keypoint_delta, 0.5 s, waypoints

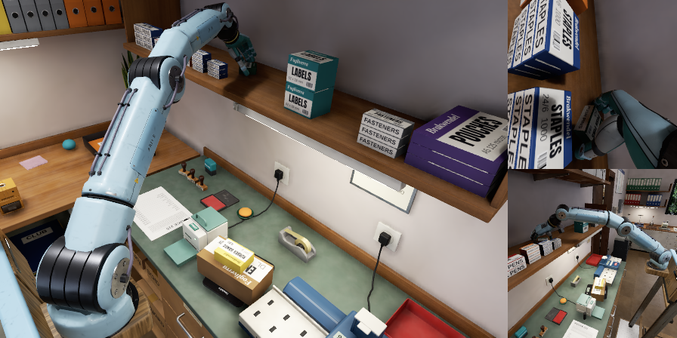R -13 370 1243, 50 86 3, -1 -3 100, 82, tips 15 -2 125, 21 95 125, 4 96 125, -13 96 122, -27 94 107. Camera 1837, 2 54 84, 100 -4 0

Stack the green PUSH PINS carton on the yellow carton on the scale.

R500500500500500514500501486t500505499i500491500m500490500r500490500l500491502
